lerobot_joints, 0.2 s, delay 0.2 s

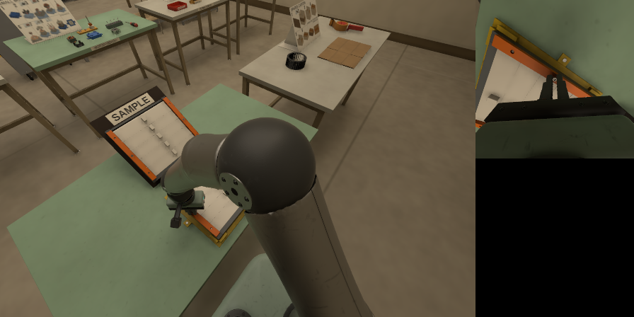R joints -76 36 13 111 -12 35 55, 71 481 50, 0 0 -100, -67 75 0, 8. Torso joints 530. Base. Camera -11 197 712, 45 38 -81, 64 -77 0
{"j1.pos": -76.1, "j2.pos": 35.7, "j3.pos": 12.5, "j4.pos": 110.8, "j5.pos": -12.4, "j6.pos": 34.9, "j7.pos": 54.8, "grip.pos": 7, "t1.pos": 530.3, "forward.pos": 0.0, "left.pos": 0.0, "turn_left.pos": 0.0}

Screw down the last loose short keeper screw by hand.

{"j1.pos": -86.8, "j2.pos": 35.0, "j3.pos": -0.5, "j4.pos": 110.8, "j5.pos": 0.2, "j6.pos": 34.2, "j7.pos": 94.1, "grip.pos": 0, "t1.pos": 530.3, "forward.pos": 0.1, "left.pos": 0.0, "turn_left.pos": 0.0}
